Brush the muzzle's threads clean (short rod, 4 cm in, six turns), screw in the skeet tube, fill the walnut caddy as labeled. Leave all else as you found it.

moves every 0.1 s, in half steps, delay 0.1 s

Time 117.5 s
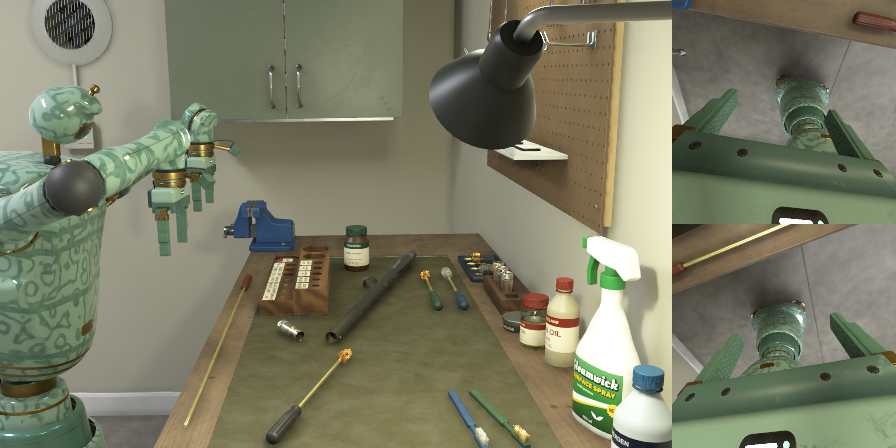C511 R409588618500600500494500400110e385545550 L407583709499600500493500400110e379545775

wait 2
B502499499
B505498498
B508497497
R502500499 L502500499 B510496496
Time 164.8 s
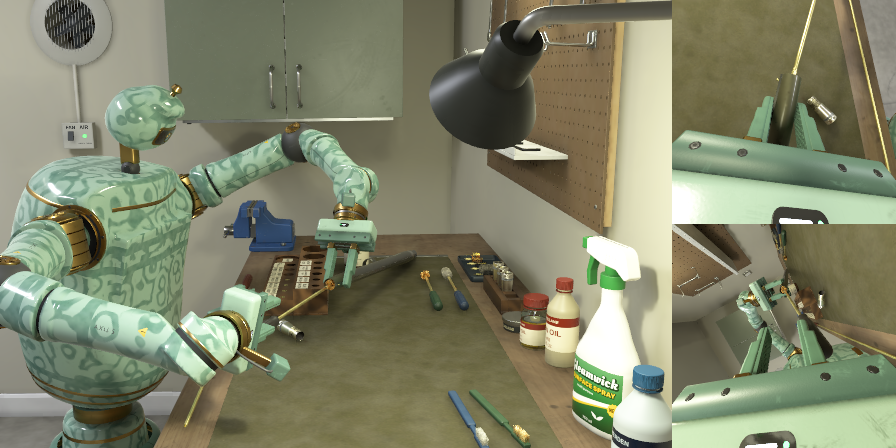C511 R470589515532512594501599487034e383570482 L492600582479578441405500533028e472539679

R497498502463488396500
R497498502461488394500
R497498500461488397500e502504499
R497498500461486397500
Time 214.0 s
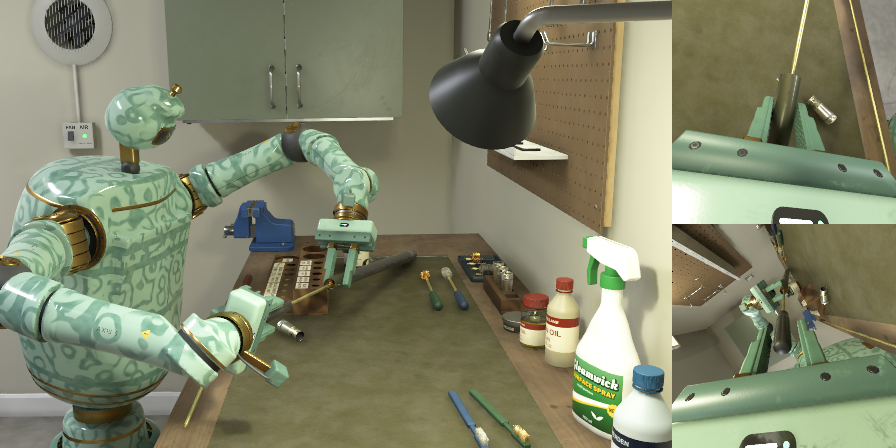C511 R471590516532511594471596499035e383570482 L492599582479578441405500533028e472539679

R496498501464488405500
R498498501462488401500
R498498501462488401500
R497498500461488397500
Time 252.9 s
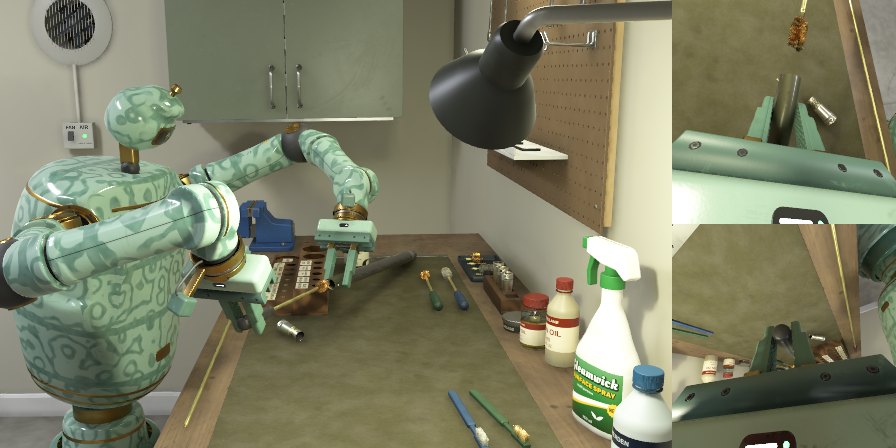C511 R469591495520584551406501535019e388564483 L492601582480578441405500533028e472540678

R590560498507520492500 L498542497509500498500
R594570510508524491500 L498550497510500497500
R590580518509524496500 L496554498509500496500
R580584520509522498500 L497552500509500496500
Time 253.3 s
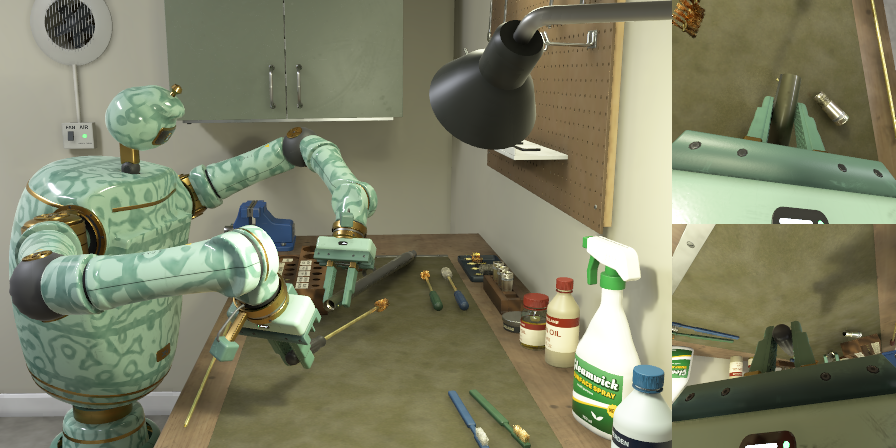C511 R487605497530580552413501549019e400571487 L491612581481582447405500533028e473542673

R555580517504514499500 L498546501509500496500
R530574510502508499500 L498538501508500497500
R511552504 L498526501506500498500
R502534503 L497518502506500498500
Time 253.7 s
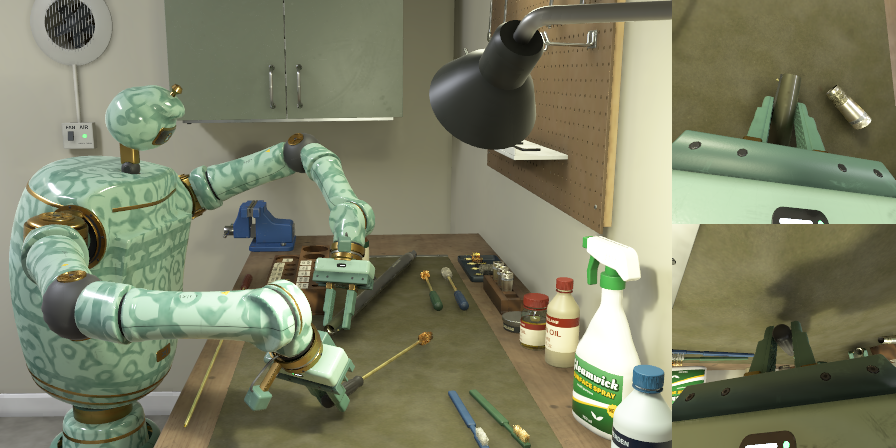C511 R495621499534579551416500555019e406578490 L491622580483586452405499532028e474545669

R500514503 L500506503
R497502502500500500517 L498502501502500499516
hold
hold
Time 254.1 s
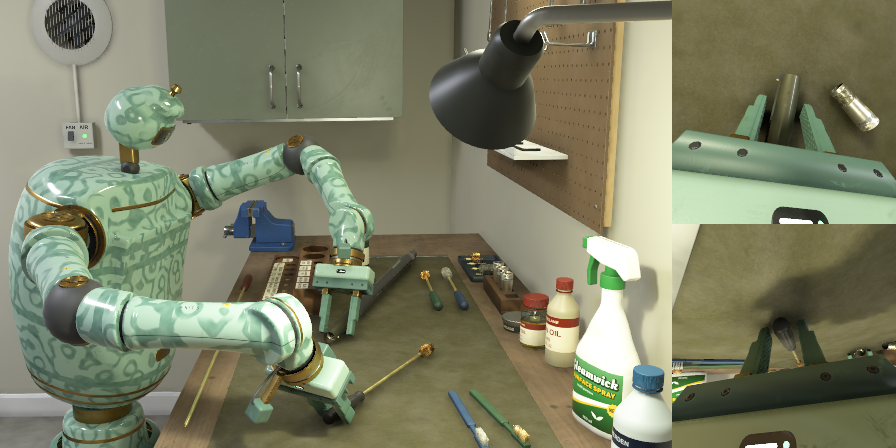C511 R495623499534579551416500555036e406579490 L491623580484587453405500532044e474545668

hold
hold
hold
hold
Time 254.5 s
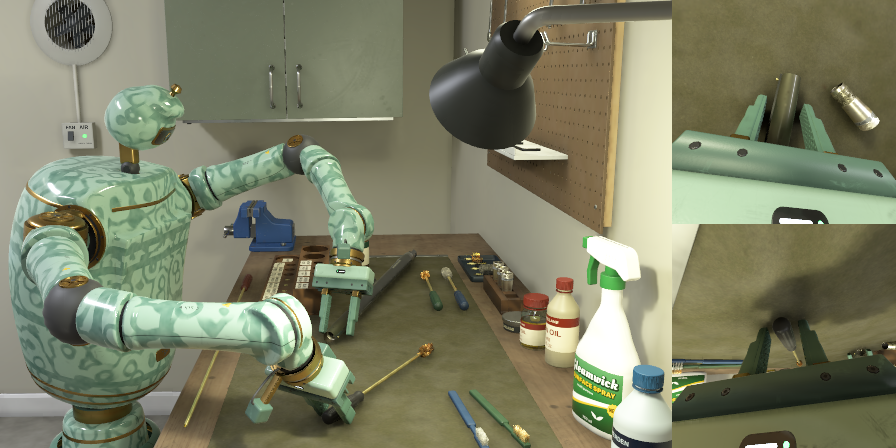C511 R495623499534579551416500555036e406579490 L491623580484587453405500532044e474545668

hold
hold
hold
L498498501
R497492500 L500490503
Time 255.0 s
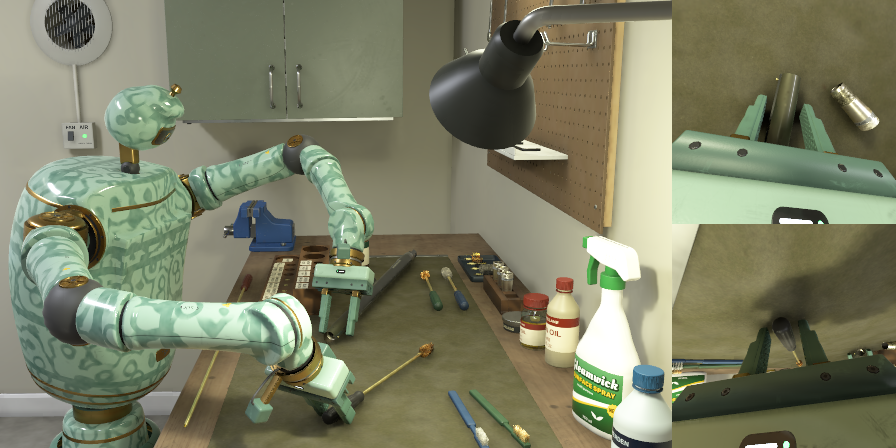C511 R495623499534579551416500555036e406579490 L491623580483587453405500532044e474545668

R496482495 L502480506
R494468492 L502468509
R488458491 L500458510
R472442493 L501438512
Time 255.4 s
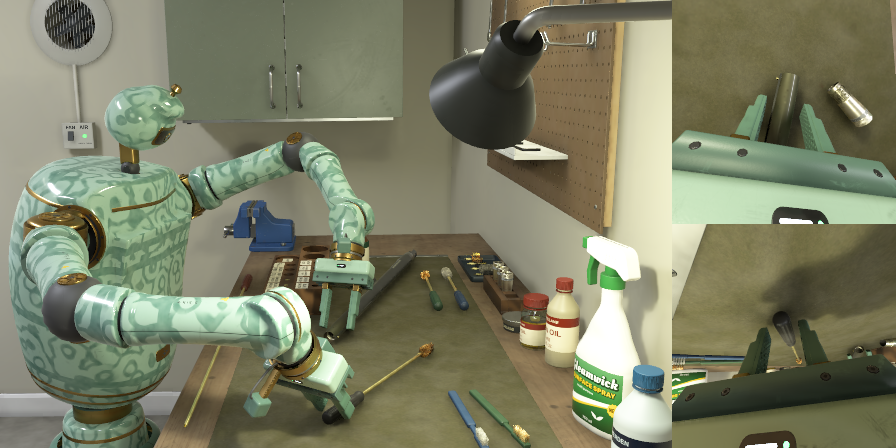C511 R494618498534579551416500555036e405576489 L492618582484587453405500533044e473542670

R452434499 L502420513
R430436510 L502406509
R414446519 L500398503
R405458526 L497394500
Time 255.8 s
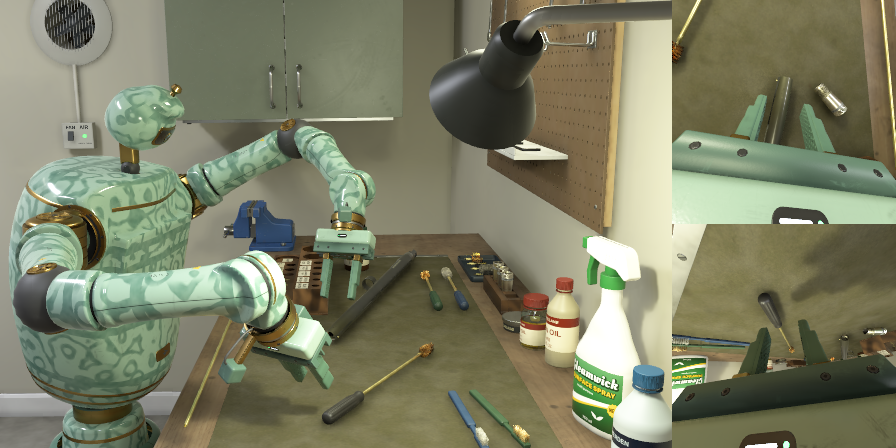C511 R480604499534579551417500555036e390572484 L492598584484587453405500532044e469533673

R404464531 L498398497
R402470535 L496410495
R403474537 L496430495
R415480533 L498460497
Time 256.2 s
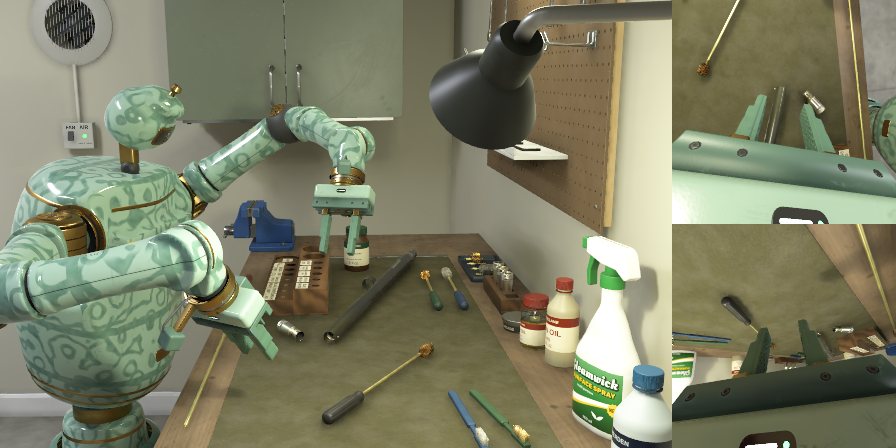C511 R462598504534579551417501555036e369571481 L492580583484587453405500533044e464526672

R435486526 L499486498497500500500
R462494516
hold
hold
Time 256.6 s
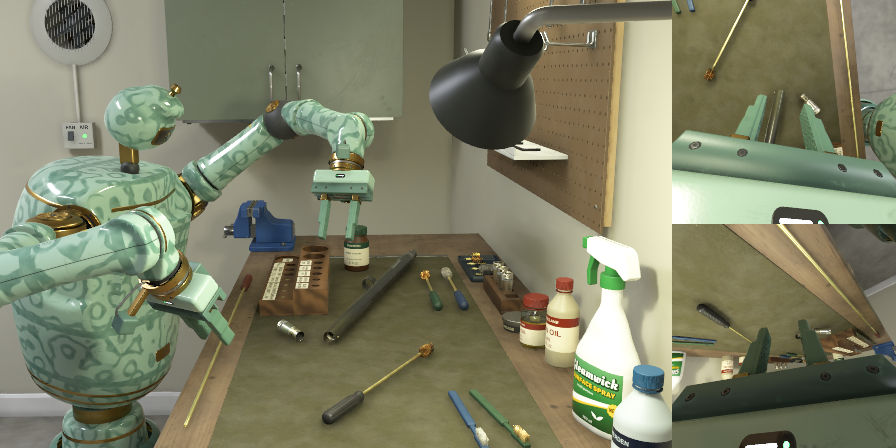C511 R450596509534579551417500555036e360570482 L492577583484586452405500532044e464525672

hold
L498500501
hold
B501500505
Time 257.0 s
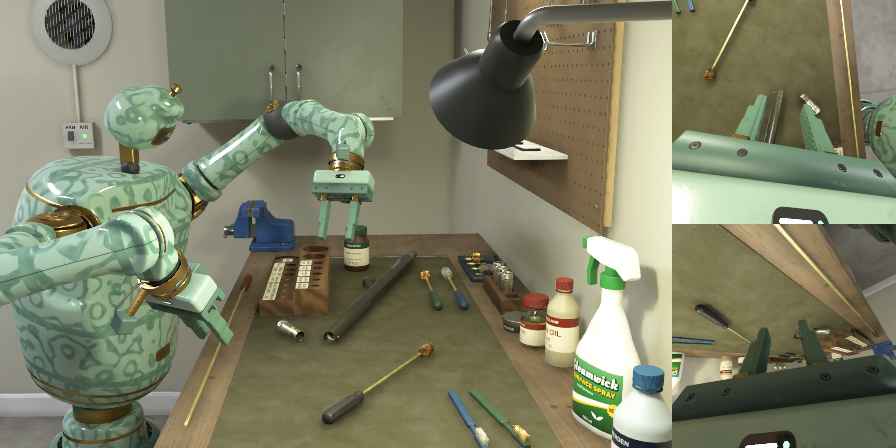C511 R450596509534579551416500555036e361570482 L492577583484586452405500533044e464525672

B502501513
B503502522
B503502532
B504503541
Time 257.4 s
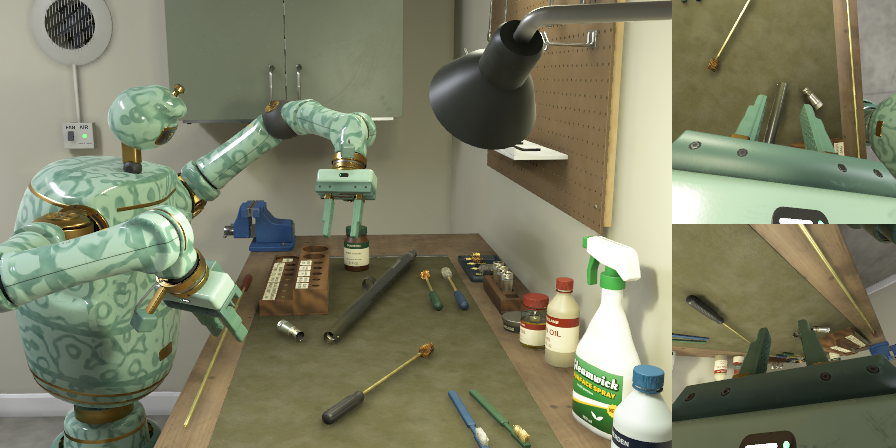C511 R458596515530579553413500550036e371570482 L496577591487586451404500527044e462525678

B506504549
B507504555
B507504562
B508505568
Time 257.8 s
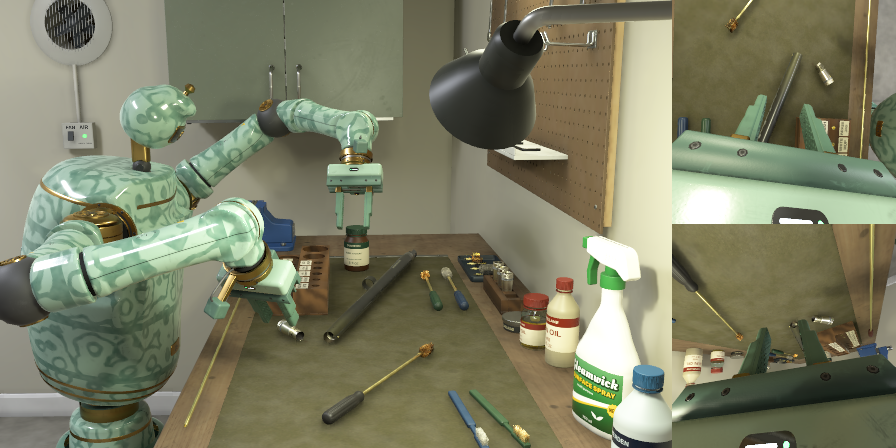C511 R481596536519579558405500532036e397570487 L503577618496586450400500508044e455526695

B508506572
B509506576
B509506580
B509506581
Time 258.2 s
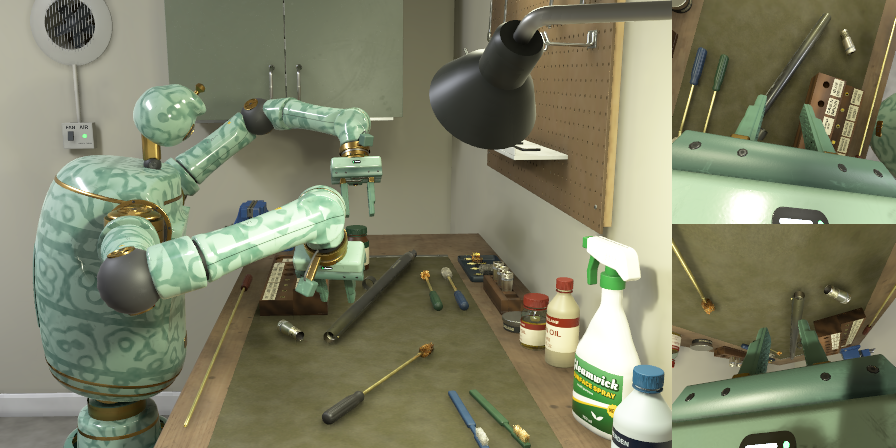C511 R500596563507579561401500512036e432570500 L505577648506586450401500487044e440526716

B509507582
B510507581
B510506579
B509506577
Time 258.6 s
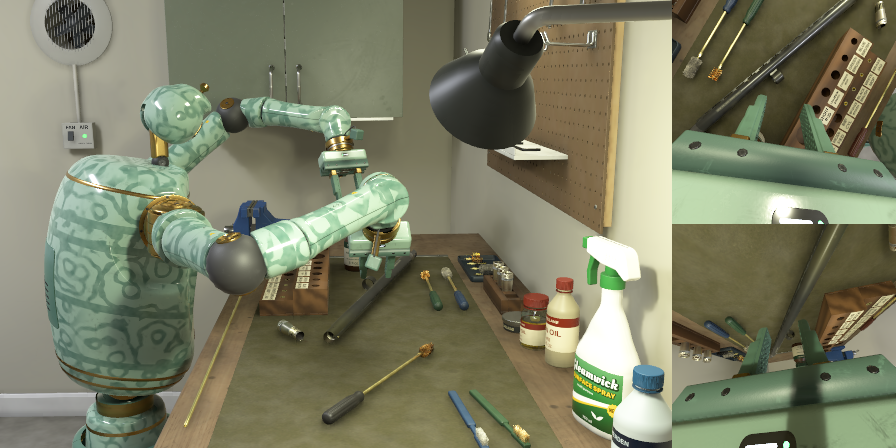C511 R515596601492579561401500488036e464570523 L499577685518586453407500464044e420526734

B508506573
B508505569
B507504562
B506504556
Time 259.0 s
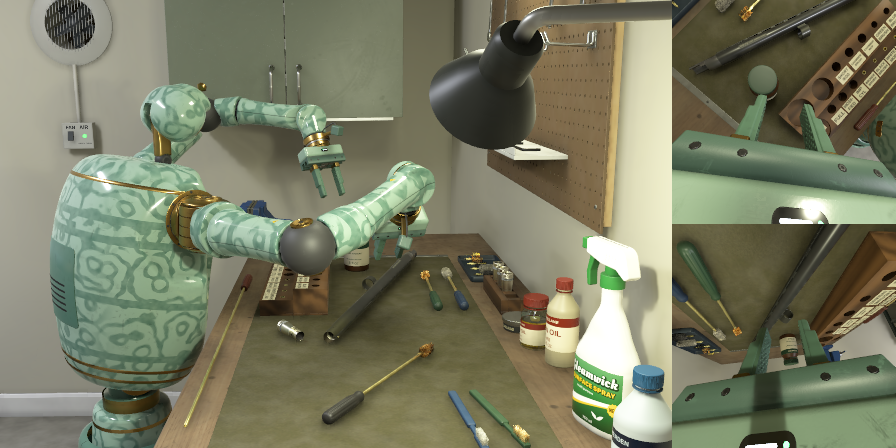C511 R520596635480579558406500467036e487570548 L488577713528586458416500445044e400526745

B506504549
B505503541
B504503532
B503502524
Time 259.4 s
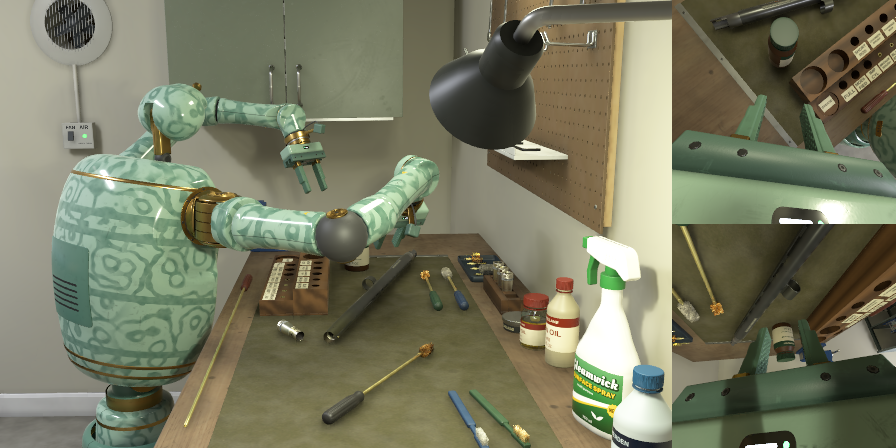C511 R520596656472579555411500455036e498570565 L477577730533586462424500435044e386526750

B502501514
hold
hold
hold
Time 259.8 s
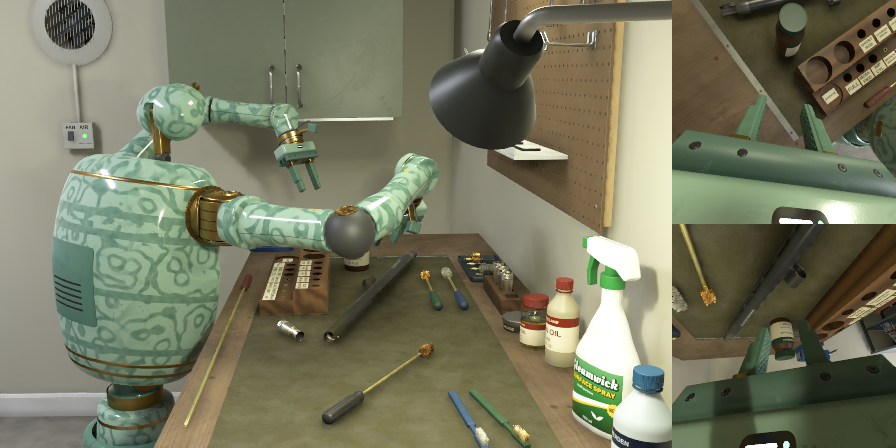C511 R520596660471579554412500453036e500570569 L475577732534586463426500433044e383526751

hold
hold
R512502523489504496505
R530508547478510491500
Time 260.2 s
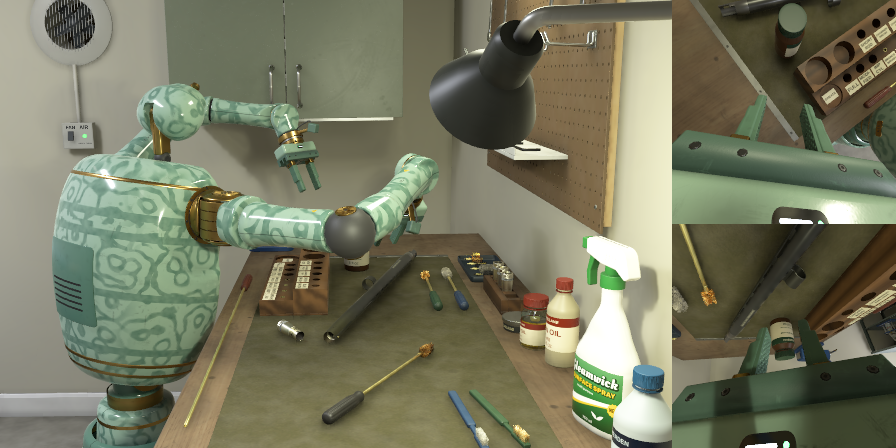C511 R521596661473581552411500454041e502570571 L475577732534586463426500433044e384525751

R548520564470520487500
R560528565465532483500
R566526556465540479500
R568522542465542473500
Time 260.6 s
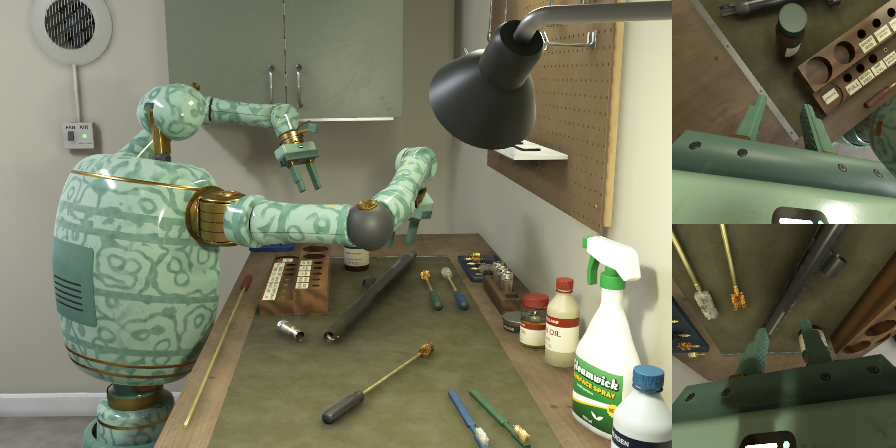C511 R534602676495595532403503477041e511570590 L475577732534586463426500433044e384525751

R573514525465536469500
R578508512462528469500
R581502495456516471500
R579494479449502475500
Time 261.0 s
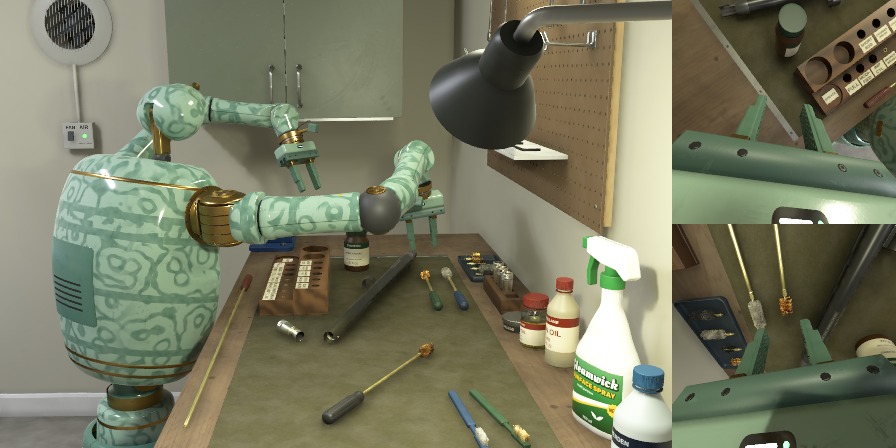C511 R549604678518598507402518490041e515564607 L475577733534586463426500433044e384525751

R571486465445490483500
R561480455446482491500
R555478447444478499500
R553476441445478503500
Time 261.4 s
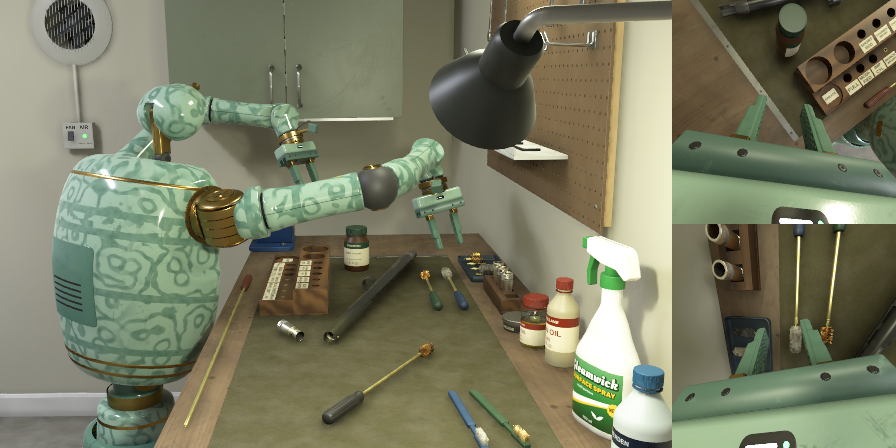C511 R565600669527590467407517468041e513555622 L475577732534586463426500433044e384525751

R553476431445480506500
R555478419446484505500
R546492421456490501500
R536504434468494497500
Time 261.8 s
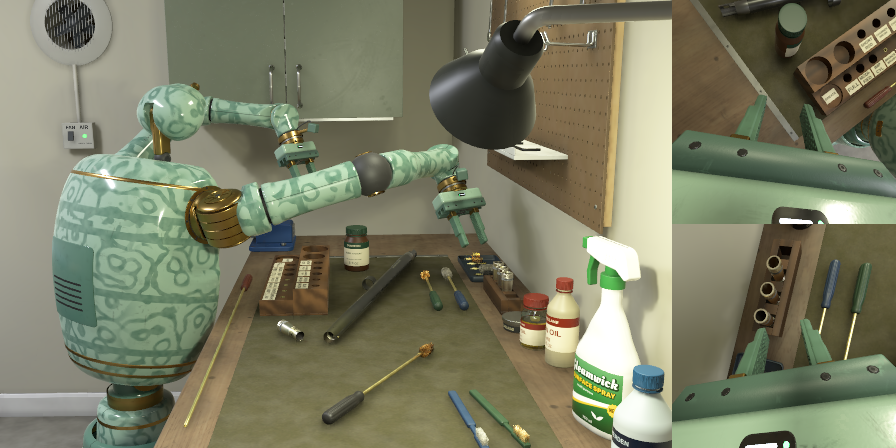C511 R575597655530576443410503456041e511552631 L475577733534586463426500433044e384525751

R520506460480498497500
hold
R499500498
hold
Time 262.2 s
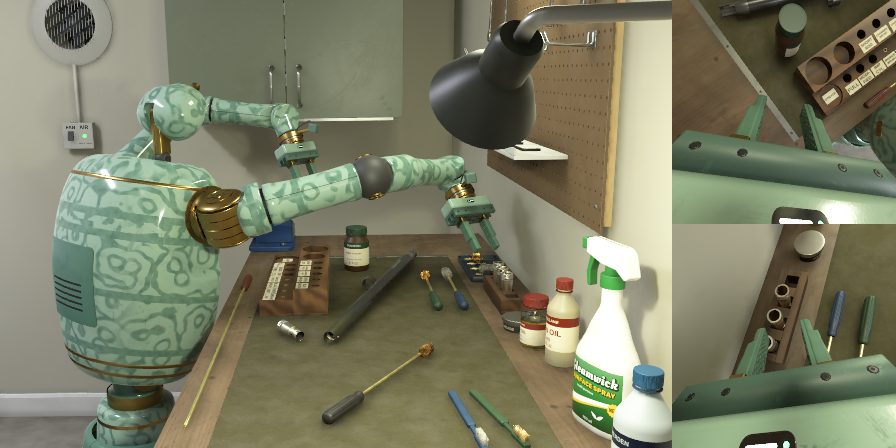C511 R578598650532570437410500455041e512554631 L475577733534586463426500433044e384525751

hold
hold
R519522489
R537544475
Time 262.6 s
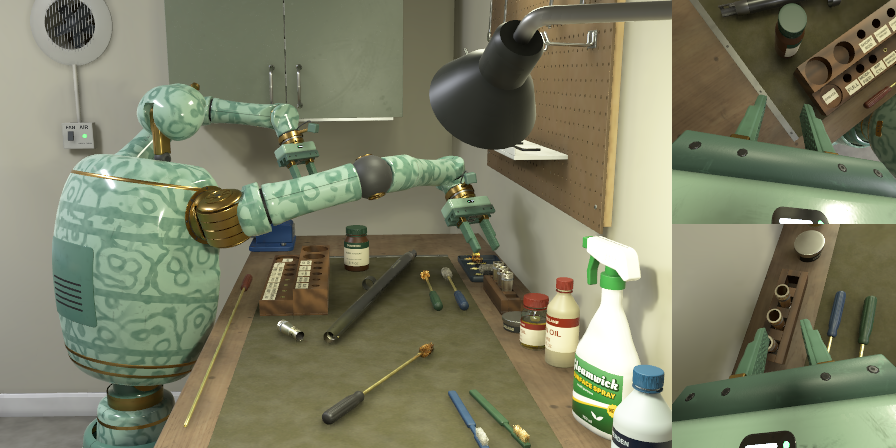C511 R579600649532570436410500456041e512555632 L475577733534586463426500433044e384525751

R536550468
R525542467
R514530472
R507518480
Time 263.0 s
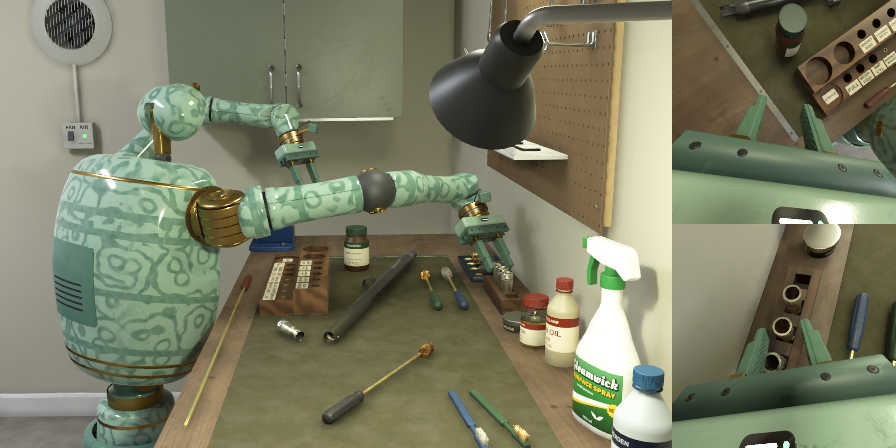C511 R585609643531571436410500456041e513562631 L475577732534586463426500433044e384525751

R504510489
R502506493
hold
R499500498
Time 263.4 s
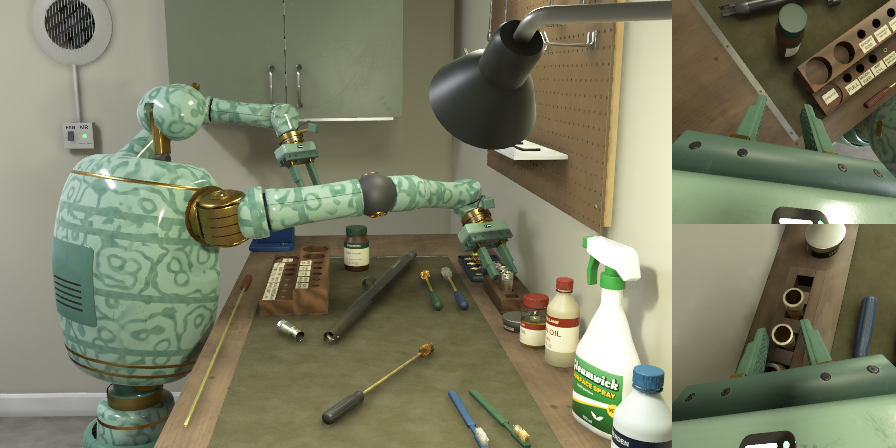C511 R586611641532571437410500455041e514563630 L475577732534586463426500433044e384525751

hold
R500500500500500500460
hold
hold
R499498498
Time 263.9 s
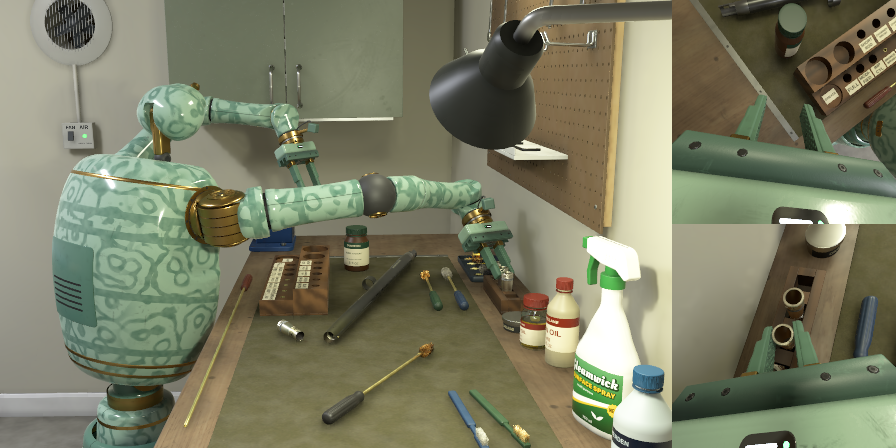C511 R586611641532571437410500455024e514563630 L475577732534586463426500433044e384525751

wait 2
R497488500 L482482516
R497476500 L461466534
R497460500 L439466555
R494450499 L424478569
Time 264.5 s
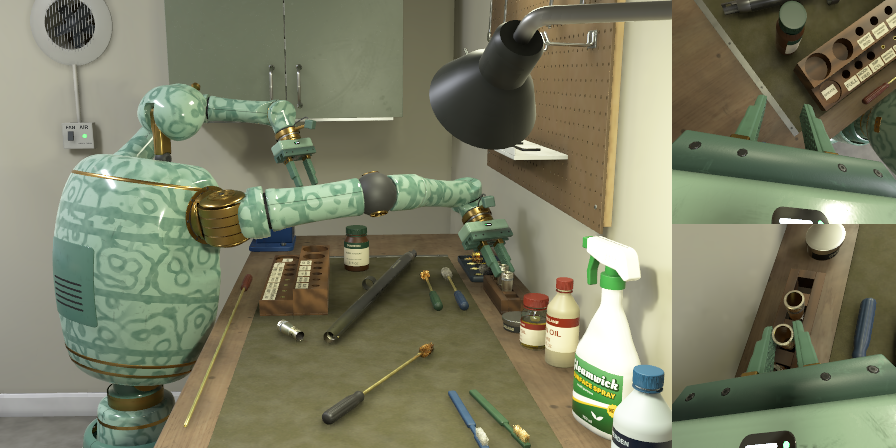C511 R586607641532571437410500455024e513561630 L468572739534586463426501433044e376524754

R482452499504498499500 L419486575
R464462492508496497500 L417490576
R447472469508496497500 L417494576e431520534
R440480450 L416498578e434526532
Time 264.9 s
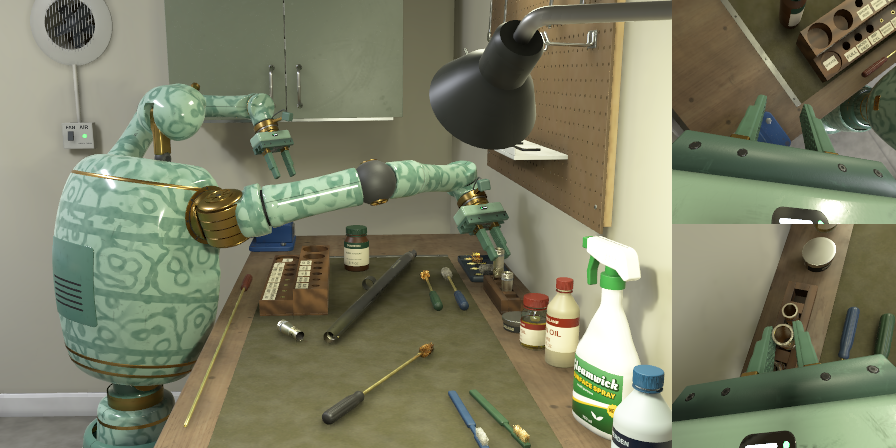C511 R581599640534572440412503453024e513552616 L453570754535586463426501433044e360526760

R452478439498504504500 L417500579e438532531
R468474439491506504500 L420500577
R483478460492504503500 L428500568
L442502553
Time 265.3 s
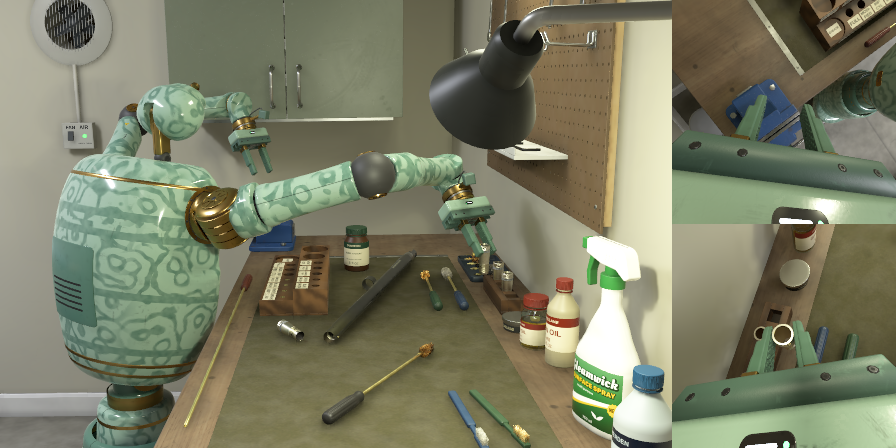C511 R572594627532571438411501455024e511548604 L434569771535586463426501433044e347531765

R500498497498502501500 L468502531
L490502510e496508505
hold
hold
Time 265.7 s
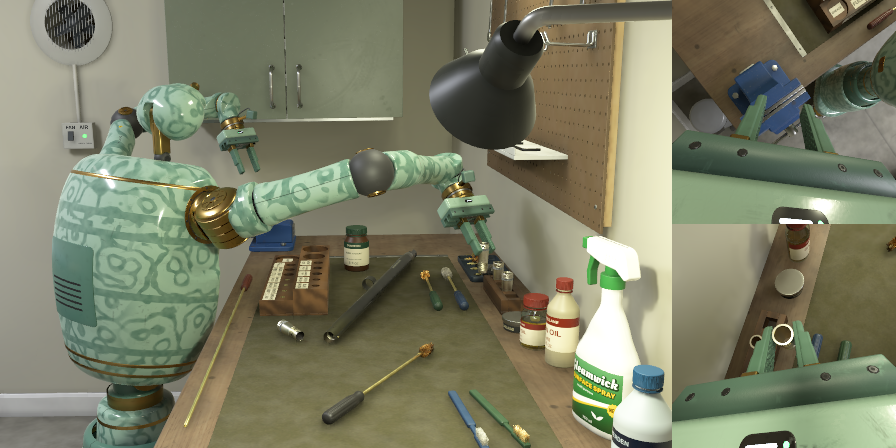C511 R573594627531571437410500456024e511548604 L430570775534586463426500433044e345533766

B500500499
B497497492
B491491480
B485485466
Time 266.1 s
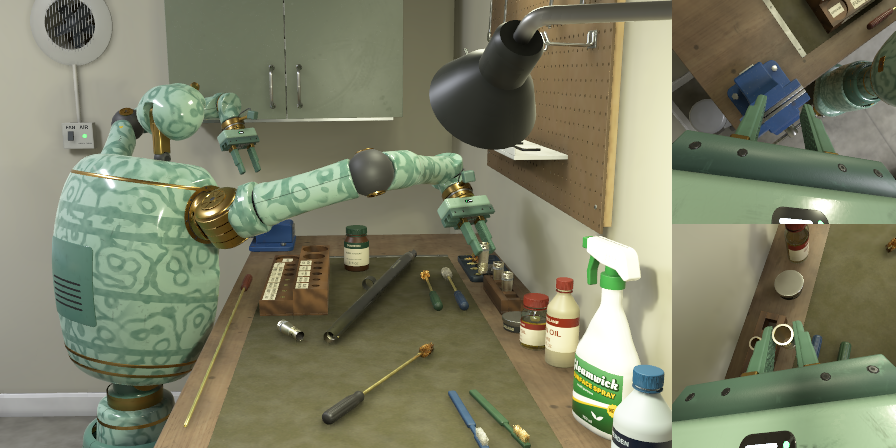C511 R572594623530570436410500457024e510548599 L432570774534586462425500434044e349533765

B480479452
B475475441
B471472432
B469471429
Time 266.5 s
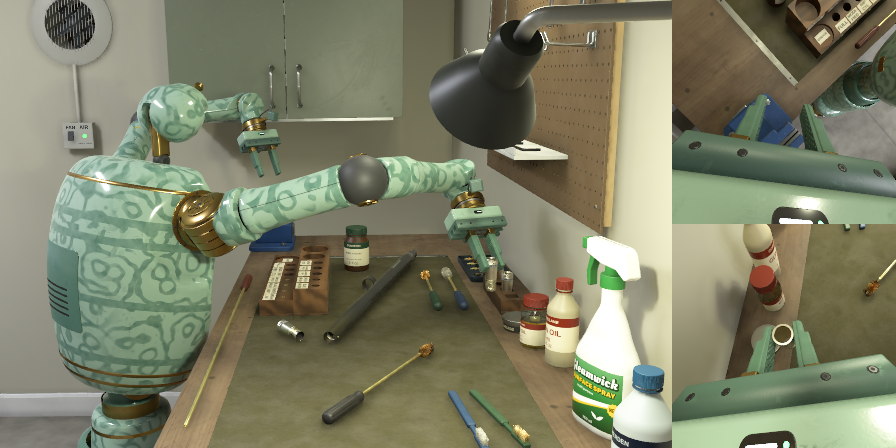C511 R566594572518571432403500474024e501548562 L456570745526586457414500449044e370533753

L496496498500500500500 B469470428
B470470429
B471472432
B474475440
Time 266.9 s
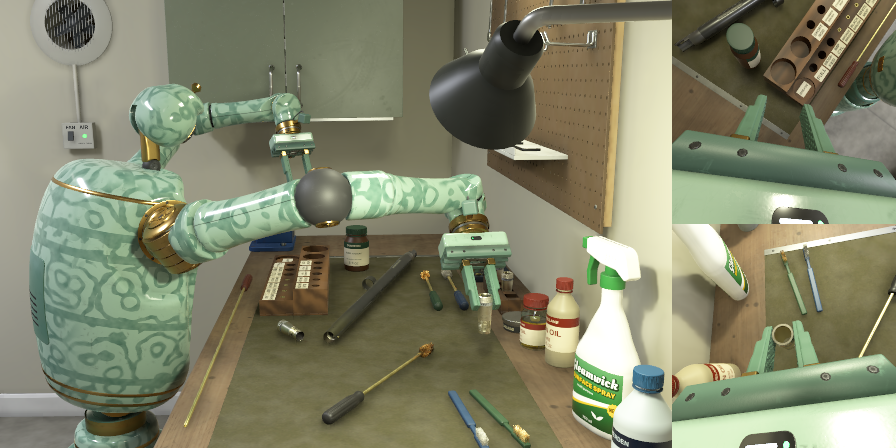C511 R548594515504571430400500495024e482548519 L476570708516586452405500468044e394533733

B479479451
B485484464
B492491478
B497496490
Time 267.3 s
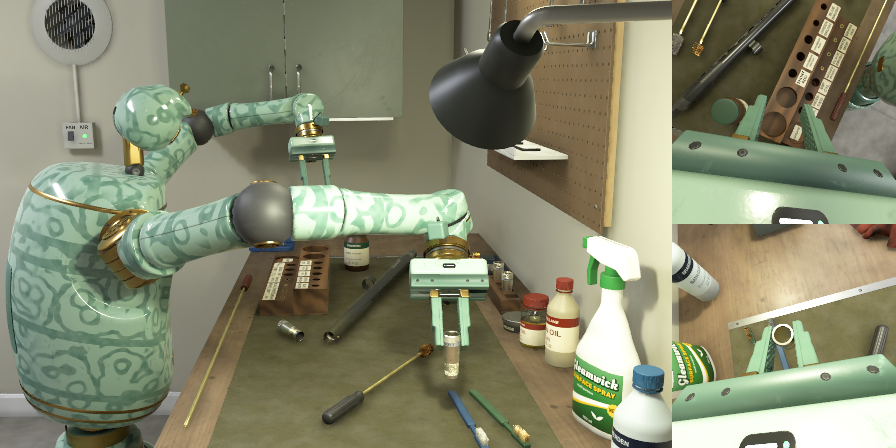C511 R532594487496571430400500506024e467548497 L483570686511586451402500479044e405533720

B499494490
B497487478
B495478463
B493471450
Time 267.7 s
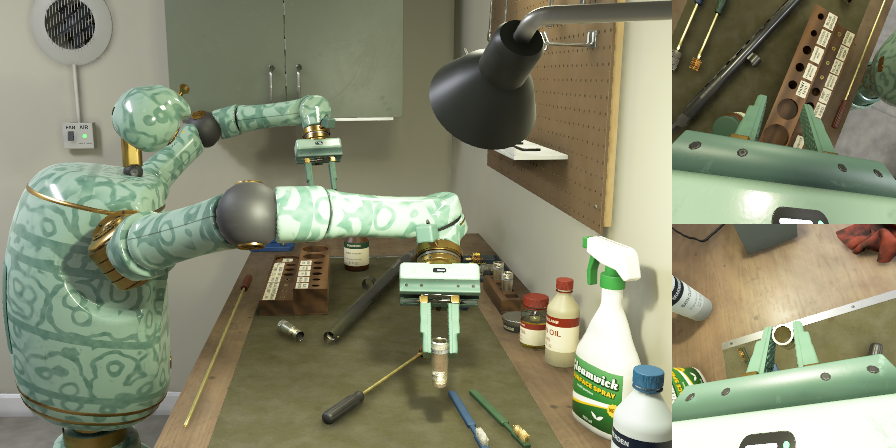C511 R527593475492570429401500511024e461548486 L487570678508586450401500484044e413533712

B491465440
B490461433
B489459428
B489458426
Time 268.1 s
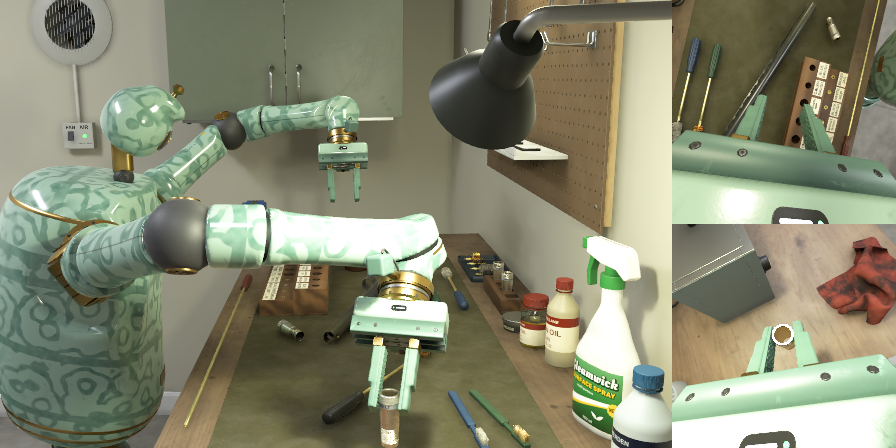C511 R502594431479571432404500529024e438548453 L501570637499586449400500503044e436533684

B489459429
B490461433
B491465440
B493472451
